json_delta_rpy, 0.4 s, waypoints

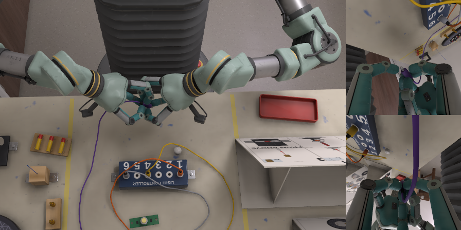R 431 -22 136, 0 71 -71, -99 12 12, 7, tips 0 -13 131, 9 3 133, -12 5 133. L 428 -20 126, 0 -71 -71, 99 -8 8, 22, tips 0 21 132, 16 -9 132, -15 -10 131. Base. Camera 840 8 1055, -38 4 -92, 3 100 3

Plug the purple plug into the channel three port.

{"right": {"position": {"x": 9.9, "y": 2.7, "z": 1.3}, "rotation": {"roll": -2.8, "pitch": -0.1, "yaw": 0.0}, "grip": 0.08, "thumb": {"thumb_x": 0.0, "thumb_y": 16.8, "thumb_z": -13.5}, "index": {"index_x": -25.7, "index_y": -12.5, "index_z": -28.1}, "middle": {"middle_x": 27.6, "middle_y": -13.4, "middle_z": -27.5}}, "left": {"position": {"x": -3.2, "y": 35.4, "z": 23.6}, "rotation": {"roll": 1.7, "pitch": 0.5, "yaw": 1.0}, "thumb": {"thumb_x": 0.0, "thumb_y": -0.3, "thumb_z": 0.0}, "index": {"index_x": -0.3, "index_y": 0.0, "index_z": -0.2}, "middle": {"middle_x": -3.2, "middle_y": 0.9, "middle_z": 1.6}}, "base": {"forward": 0.1, "left": -0.1, "turn_left": 0.0}}
